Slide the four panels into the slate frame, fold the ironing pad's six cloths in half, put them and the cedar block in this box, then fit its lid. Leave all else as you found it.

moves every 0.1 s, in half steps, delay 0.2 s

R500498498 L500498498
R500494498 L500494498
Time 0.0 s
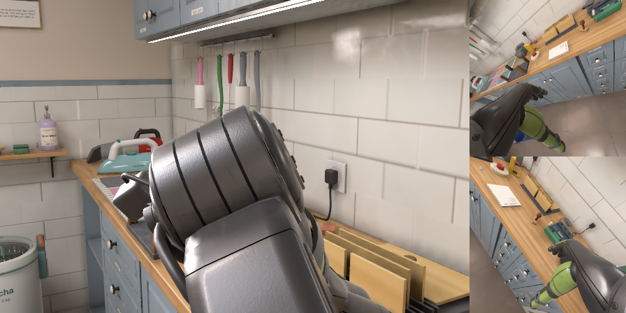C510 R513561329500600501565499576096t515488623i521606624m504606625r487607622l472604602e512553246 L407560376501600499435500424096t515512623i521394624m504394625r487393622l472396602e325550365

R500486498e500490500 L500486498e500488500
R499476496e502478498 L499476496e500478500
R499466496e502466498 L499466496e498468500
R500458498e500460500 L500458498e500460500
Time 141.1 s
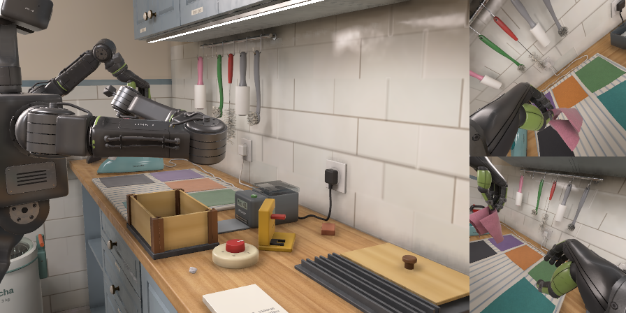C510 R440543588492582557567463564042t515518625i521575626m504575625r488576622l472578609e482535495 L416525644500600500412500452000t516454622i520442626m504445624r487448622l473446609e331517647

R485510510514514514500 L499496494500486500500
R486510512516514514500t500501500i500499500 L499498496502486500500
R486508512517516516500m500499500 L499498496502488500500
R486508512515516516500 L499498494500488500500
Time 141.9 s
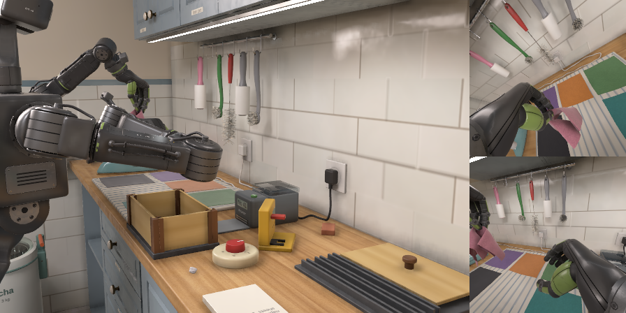C510 R434548597489563577588470537040t515519625i521574626m504574625r488575622l472578609e479537508 L416525643500600500424500435000t516454622i520442626m504445624r487448622l473446609e334516646

R485504535515516516500e477424558 L499498494500488500500
R486504537515516516500e471450559 L497498494500488500500
R484502537515514516500e470472555 L499496494500488500500
R483502535515514516500e468484554 L499498494500488500500
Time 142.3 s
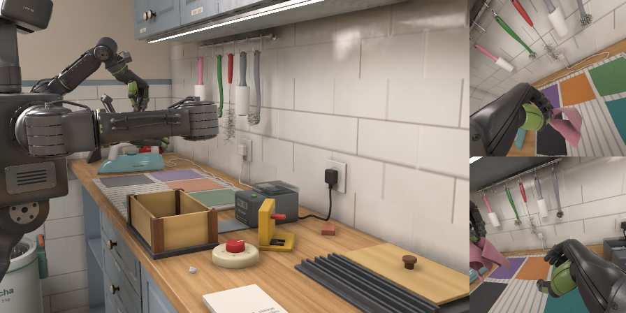C510 R431549604490554584594477526040t515519625i521574626m504574625r488575622l472578609e475520521 L416525642500600500430500429000t516454622i520442626m504445624r487448622l473446609e335515646

R483502535515514516500e468492552 L501496494502488500500e504488497
R485504535515514516500e467502548 L501496494502488500500
R483504535515514516500e467508548 L499496492500486500500e503484495
R483502535515514516500e466510544 L499496494500486500500e501480496
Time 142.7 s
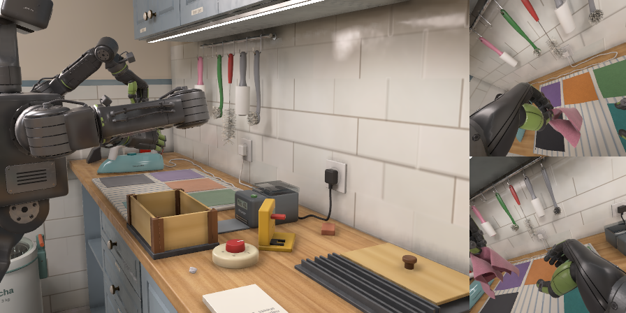C510 R427550614494542591599488512040t515519625i521574626m504574625r488575622l472578609e468518532 L416525642500600500438500422000t516454622i520442626m504445624r487448622l473446609e337513646

R485502531514514514500e468512540 L499498494500490500500
R490502526512512510500e474510530 L499498494500492500500e500488498
R493500517507508507500e481504521 L499498494500494500500e497484496
R493498509505504505500e486496514 L501496494500496500500e497486496
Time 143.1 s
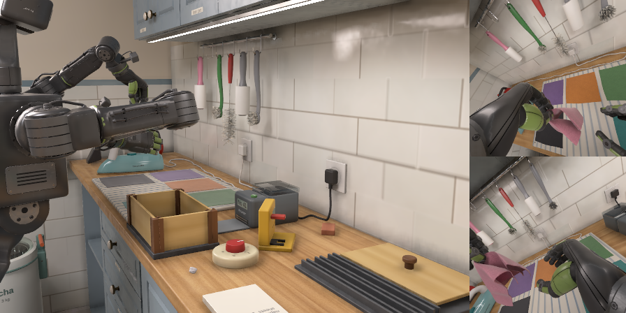C510 R425550622500532595600497501040t515519625i521574626m504574625r488575622l472578609e461520540 L416525641500600500445500417000t516454622i520442626m504445624r487448622l473446609e337509645

R496500503503502504500e493498507
Re498500502 L499496496
hold
hold
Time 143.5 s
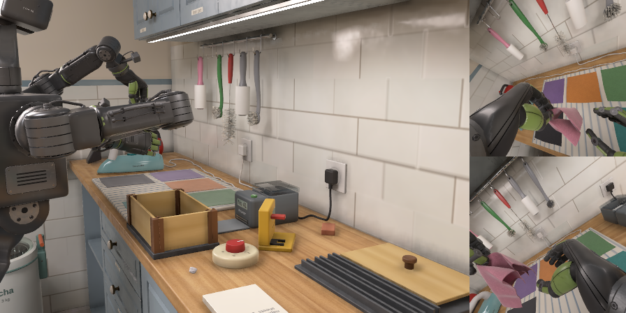C510 R424550624501530595600500499040t515519625i521574626m504574625r488575622l472578609e459520542 L416525641500600500446500416000t516454622i520442626m504445624r487448622l473446609e336507645

hold
hold
hold
hold
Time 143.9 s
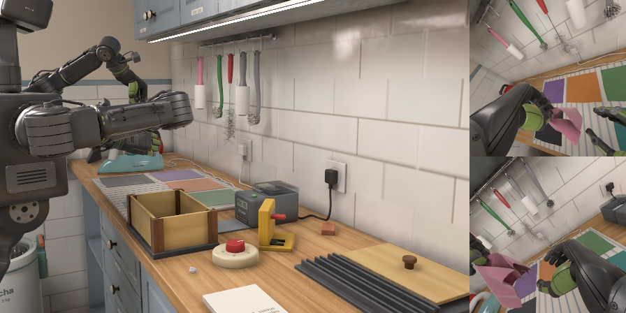C510 R424550624501530595600500499040t515519625i521574626m504574625r488575622l472578609e459520542 L416525641500600500446500416000t516454622i520442626m504445624r487448622l473446609e336507645

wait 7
R498498500e496492503
R499496506498500500500e491482506
R498496512496500501500e495494505
R497498517494500499500e495512507
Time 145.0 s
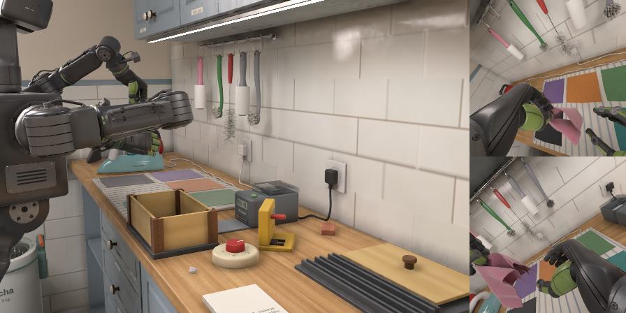C510 R424550625501530595600500499040t515519625i521574626m504574625r488575622l472578609e458518543 L416525641500600500446500416000t516454622i520442626m504445624r487448622l473446609e336507644

R495500521494500499500e493524509
R494498525492500501500e493530509
R496498527494500501500e493536509
R498500527e491536509
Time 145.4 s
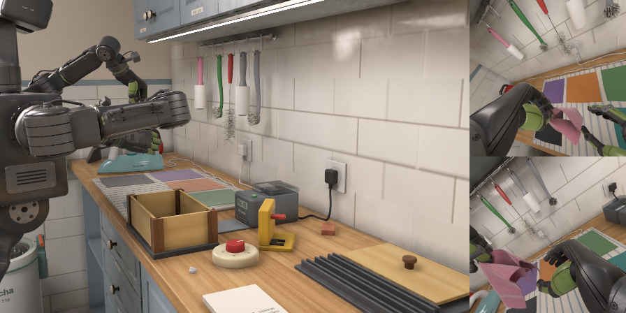C510 R423551629501535594600500499040t515519625i521574626m504574625r488575622l472578609e457522545 L416525641500600500446500416000t516454622i520442626m504445624r487448622l473446609e336507644

R500502522500500500500e491520507
R501500518e493508507
R500496512
R499498506
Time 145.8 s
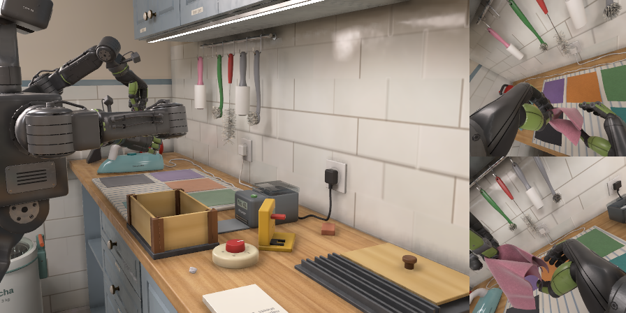C510 R423551636501537593600500499040t515519625i521574626m504574625r488575622l472578609e455527546 L416525641500600500446500416000t516454622i520442626m504445624r487448622l473446609e336507644

R500500502
hold
hold
hold
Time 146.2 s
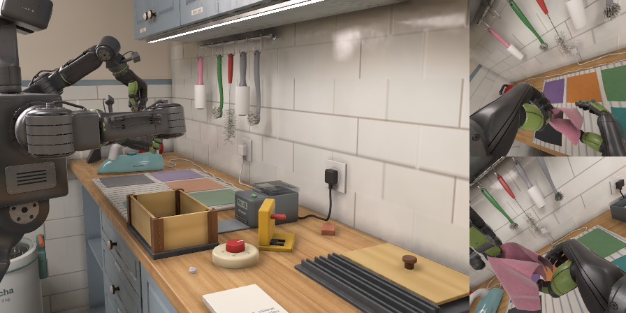C510 R423551637501537593600500499040t515519625i521574626m504574625r488575622l472578609e454527547 L416525641500600500446500416000t516454622i520442626m504445624r487448622l473446609e336507644

hold
R499496496
hold
hold
hold
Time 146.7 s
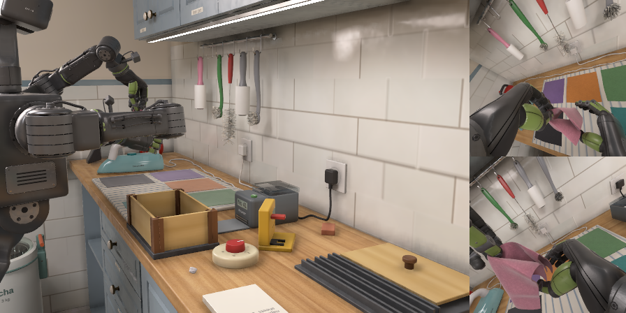C510 R423551637501537593600500499040t515519625i521574626m504574625r488575622l472578609e454527547 L416525641500600500446500416000t516454622i520442626m504445624r487448622l473446609e336507644

hold
Rt500501500i500498500m500499500r500499500
Rt500503499r500493500l500493500
Rt500510498i500494499m500498500
Rt500504499i500497499m500499500r500495500l500494500
Rt500510499i500494499m500497500r500497500
Rt500500501i500498500m500496500r500499500l500499500
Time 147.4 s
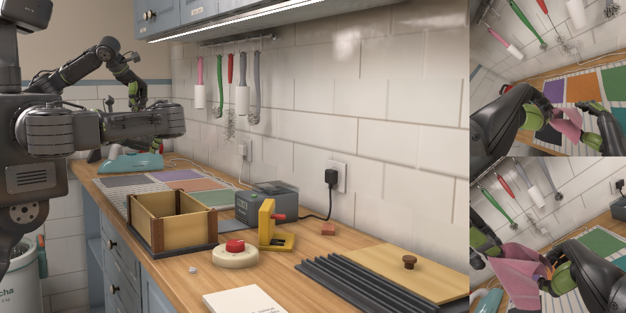C510 R423551637501537593600500499030t515526623i521569625m504573625r488569622l472571610e454527547 L416525641500600500446500416000t516454622i520442626m504445624r487448622l473446609e336507644

Rt500496501i500502501m500499500r500499500l501499500
Rt500502500i500498500m500498500r500497500l501497500
Rt500499500i500501500m500501500r500499500l500499500
Rt500505500i500498500m500499500r500498500l500498500
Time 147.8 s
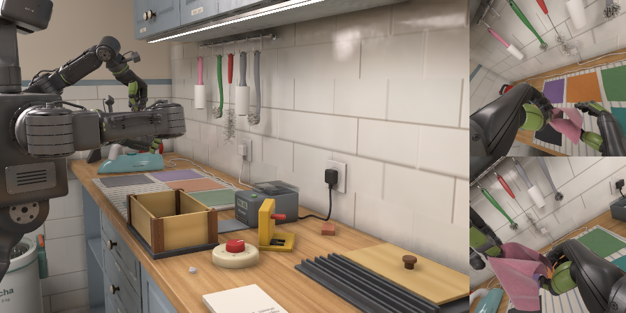C510 R423551637501537593600500499026t515527624i521567625m504570625r488566622l473568610e454527547 L416525641500600500446500416000t516454622i520442626m504445624r487448622l473446609e336507644

Rt499502500i500497500m500496500
hold
Rt500499500i500501500m500499500r500499500l500499500
Rt501507498i500497499m500499499r500497500l500497500
Rt502515496i500493498m500497499
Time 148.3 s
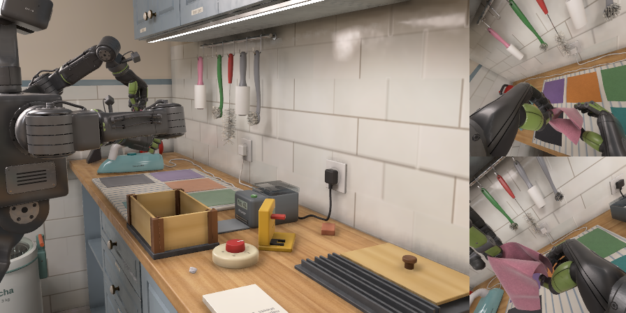C510 R423551637501537593600500499021t515529624i521565625m504566625r488564622l473567610e454527547 L416525641500600500446500416000t516454622i520442626m504445624r487448622l473446609e336507644

Rt502519494i500490497m500496498
Rm500497499
Ri500496499m500497500r500498500l500498500
Rt500506498i499495499
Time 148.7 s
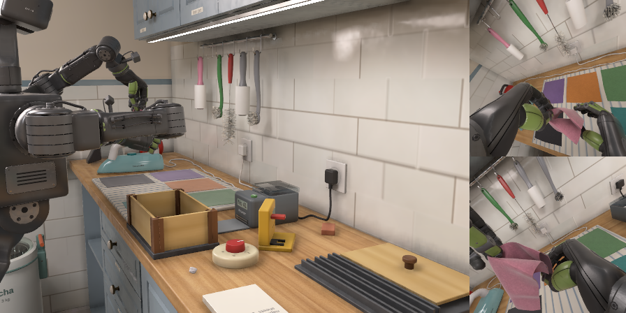C510 R423551637501537593600500499001t517545620i521558623m504563623r488562622l473564610e454527547 L416525641500600500446500416000t516454622i520442626m504445624r487448622l473446609e336507644

Rm500498500l500498500
Rt501507498i499494499m500497500r500498500l500498500
Rt501508497i500493498m500497499l500498500
Rm500497499r500498500l500498500
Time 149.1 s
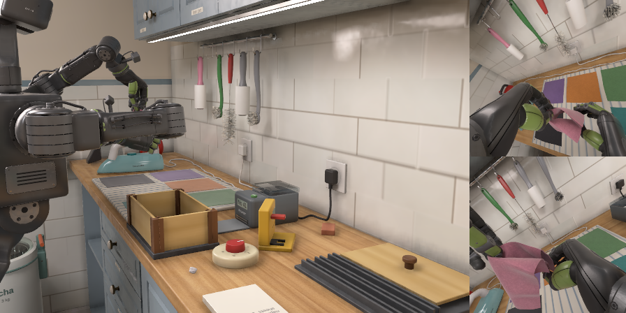C510 R423551637501537593600500499000t516545621i521558624m504561624r488558622l472559610e454527547 L416525641500600500446500416000t516454622i520442626m504445624r487448622l473446609e336507644

Rt501509497i500492498m500497499r500498500l500498500
hold
Rt501510496m500496499
Rt501511496i500491497m500495499r500498500l500498500
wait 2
Rt501512495i499489496m500495498r500499500l500499500
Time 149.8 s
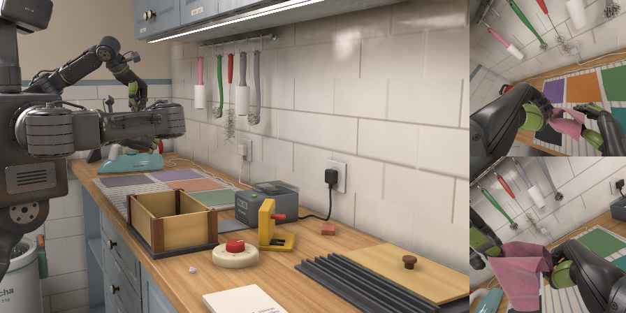C510 R423551637501537593600500499000t517545621i521558625m504560625r488556622l472557610e454527547 L416525641500600500446500416000t516454622i520442626m504445624r487448622l473446609e336507644

hold
hold
Rr500499500
hold
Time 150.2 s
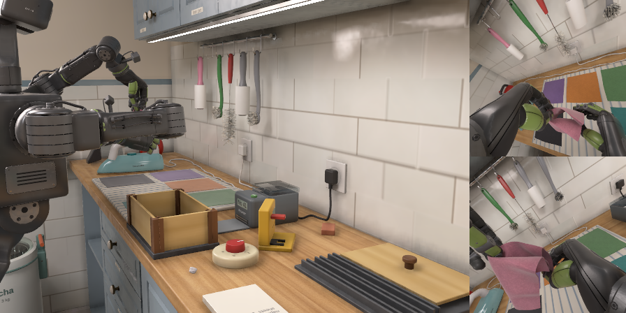C510 R423551637501537593600500499000t517545622i521558625m504560625r488554622l472556610e454527547 L416525641500600500446500416000t516454622i520442626m504445624r487448622l473446609e336507644

L500500498
L498502500500504500500
L497506505500508500500
L495510509500512500500
L492514513500516500500
L492518515500520500500
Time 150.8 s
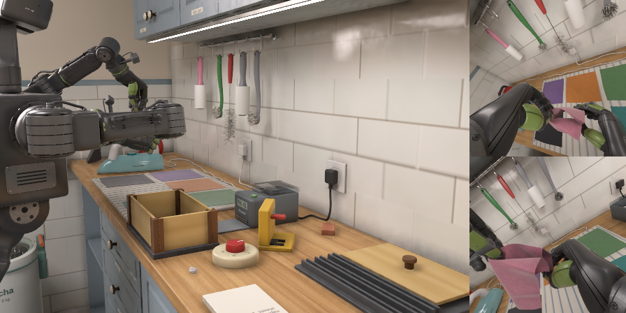C510 R423551637501537593600500499000t517545622i521558625m504560625r488554622l472556610e454527547 L415526642500600500443500418000t516454622i520442626m504445624r487448622l473446609e334509645

L492518515502520500500
L492518515502520498500
L492518515500520500500
L492518515500520500500
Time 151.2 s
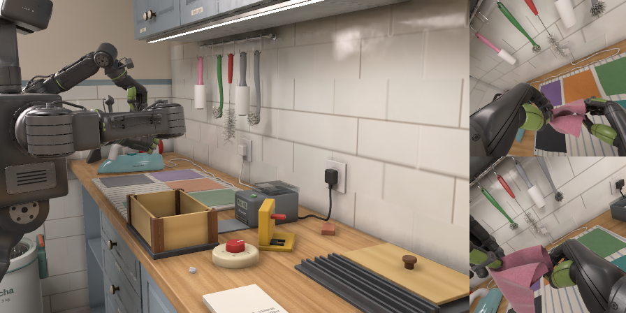C510 R423551637501537593600500499000t517545622i521558625m504560625r488554622l472556610e454527547 L414531646500600500432500427000t516454622i520442626m504445624r487448622l473446609e328514646

L493518517500520500500
L491520518500520500500
L492520515500520500500
L492518515500520498500
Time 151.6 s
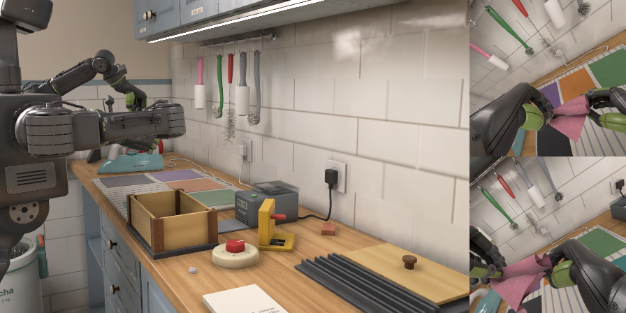C510 R423551637501537593600500499000t517545622i521558625m504560625r488554622l472556610e454527547 L412536651500600500420500440000t516454622i520442626m504445624r487448622l473446609e322518646

L492514513500518498500
L494514511500516500500
L495510509500512500500
L497506505500508500500
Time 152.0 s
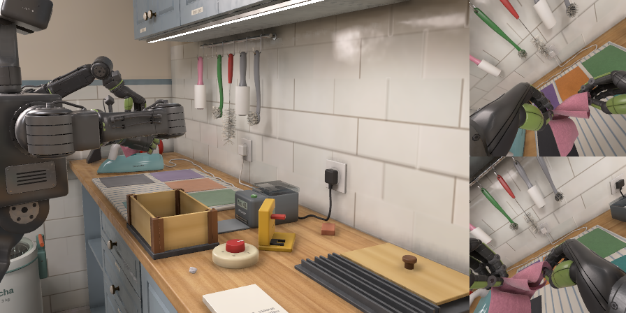C510 R423551637501537593600500499000t517545622i521558625m504560625r488554622l472556610e454527547 L410540655500600500412500452000t516454622i520442626m504445624r487448622l473446609e318521646

hold
L500498498
hold
hold
